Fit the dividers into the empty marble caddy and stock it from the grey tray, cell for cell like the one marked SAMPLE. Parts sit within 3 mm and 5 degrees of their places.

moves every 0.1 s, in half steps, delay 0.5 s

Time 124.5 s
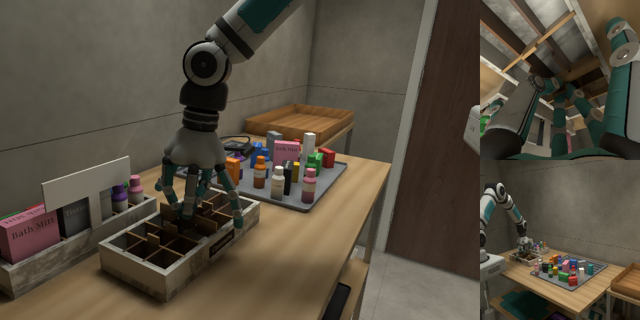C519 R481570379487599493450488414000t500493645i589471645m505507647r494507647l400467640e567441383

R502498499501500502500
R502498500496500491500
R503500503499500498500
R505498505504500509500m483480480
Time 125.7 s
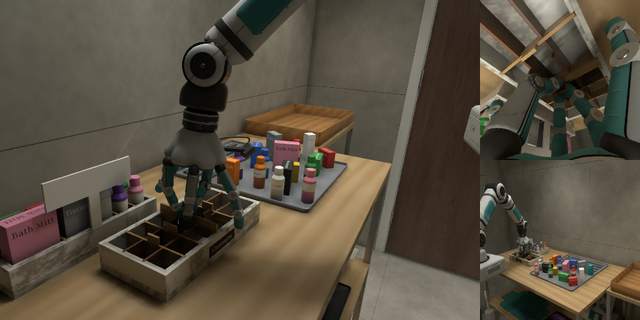C519 R481570379490599491449487415000t500493645i589471645m505507647r494507647l400467640e566442383

R506496501501500502500
R503498503494500490500
R500502502496500493500
R502502500501500502500
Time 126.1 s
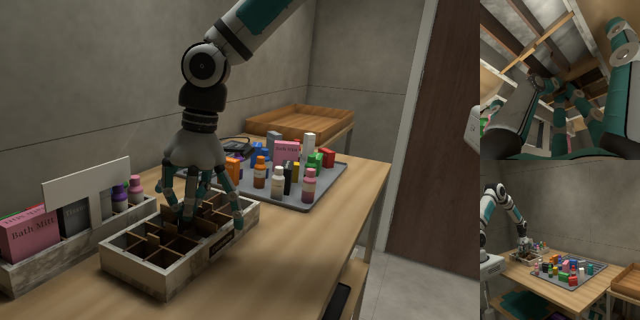C519 R481570379490599492449488415000t500493645i589471645m505506646r494507647l400467640e566442383

R504500499503500505500
hold
hold
R502504500502500500500m483480480
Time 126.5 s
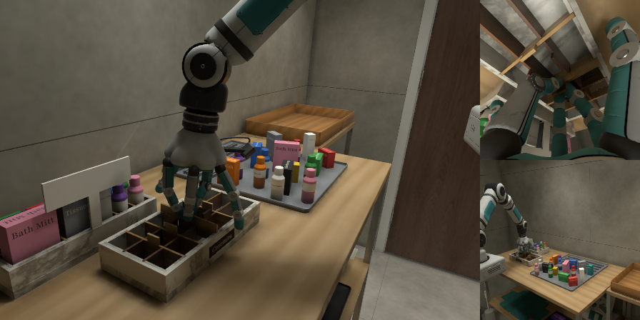C519 R481571379491599491449488415000t500493645i589471645m505507646r494507647l400467640e566443384

R502512499504500499500
R502514499
R502512500
R503506503
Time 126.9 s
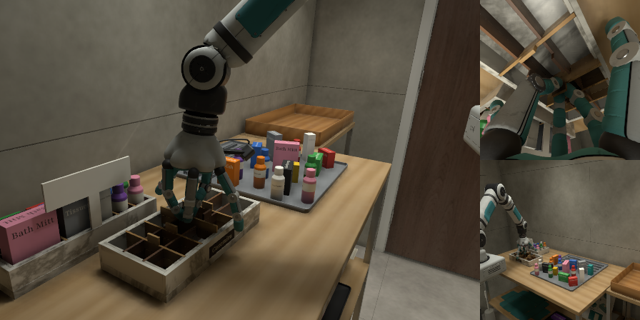C519 R481571379489599493450488414000t500493645i589471645m505507646r494507647l400467640e566442383

hold
Rm485480481r512483486
R502500500t500521485m487482484r513482485
Rt500506495m498497497r501498497
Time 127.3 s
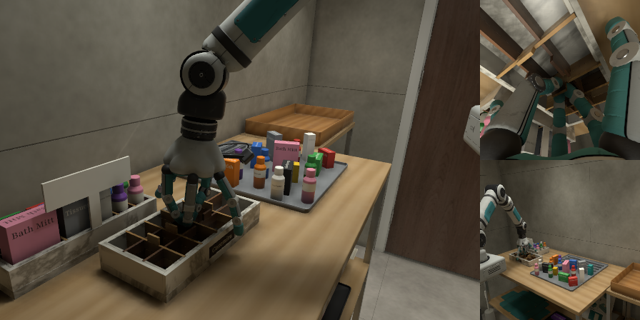C519 R481574378489599495450490414000t500493645i589471645m505507646r494506647l400467640e565444382

Rt500491500m503505501r496505501
Rm504505501
Rt500491500m504505501r496505501
Rt500495501m502503500r498503500
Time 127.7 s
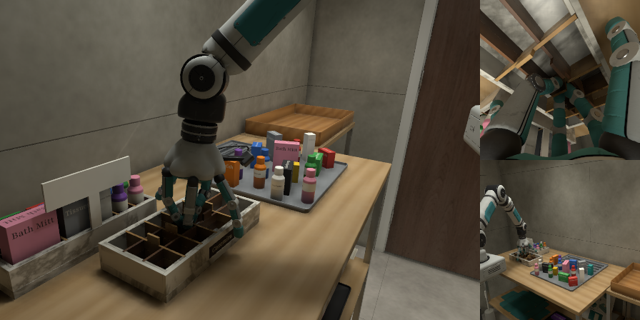C519 R481574378489599494450490414000t500493645i589471645m505507646r494507647l400467640e565444382

Rt500500501m504505500r500501499
Rt500502501m504505500
Rt500503500m505505500
Rm505504501
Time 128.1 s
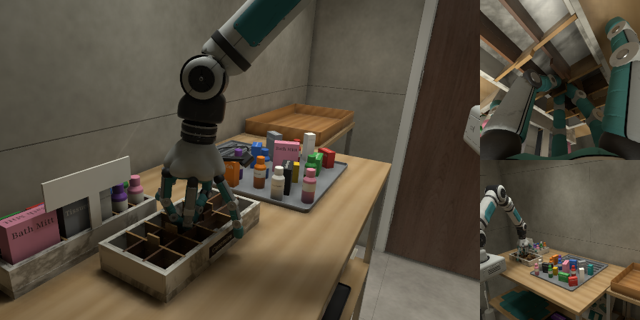C519 R481575378489599494450490414012t500485645i589471645m508510647r491511647l400467640e565445382

Rm505503503
Rm503498502
Rm500494500
Rm500492499
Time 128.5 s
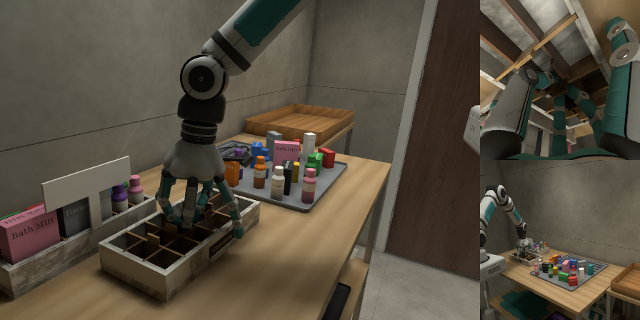C519 R481575378489599494450490414016t500484646i589471645m509514646r490512646l400467640e565444382

R504496501m500492499
R503478503m500496500
R501454502m501502502
R502430500m501507502
R502418500m500508502
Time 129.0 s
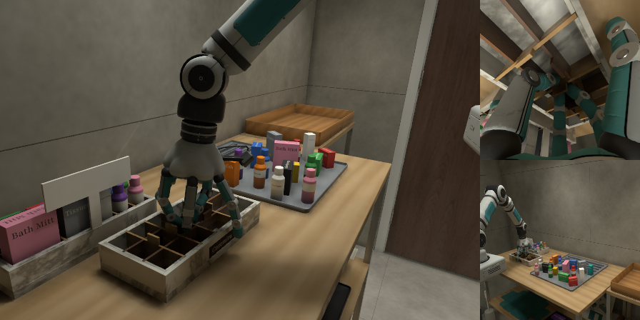C519 R481575378489599494450490414013t500485646i589471645m509511645r490512646l400467640e565444382

R502426500t500499500m500504500
R502444500t500499501m500500499r500501500
R501468502t500499501
Rt500499501
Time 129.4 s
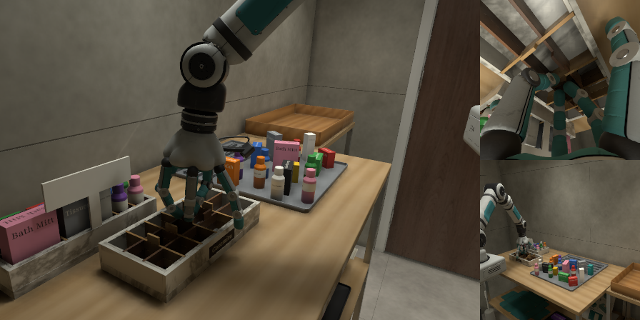C519 R481566378489599494450490414013t500485646i589471645m510510647r490512646l400467640e568440382

hold
hold
Rt500499500l501501500
Rt500489504i499500501m506508504r494509504l503501502
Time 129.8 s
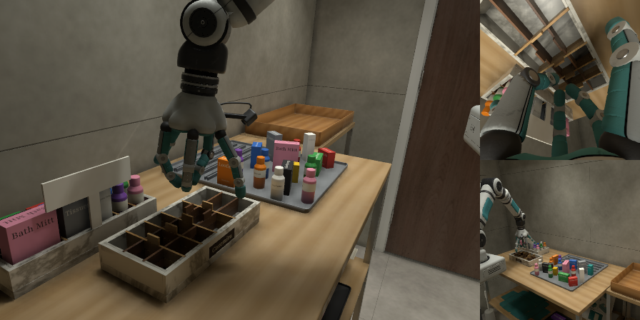C519 R481554378489599494450490414016t500484646i589471645m509513647r490513646l400467640e573434382

Rt500471507i498501501m519526507r481526507l506502503
Rt500443504i497501502m530541506r471541506l510503505
Rt500443497m534547497r467547497l511504505
Rt500464495i498501501m527536493r474537493l508503503
Rt500479494m516522493r484522493
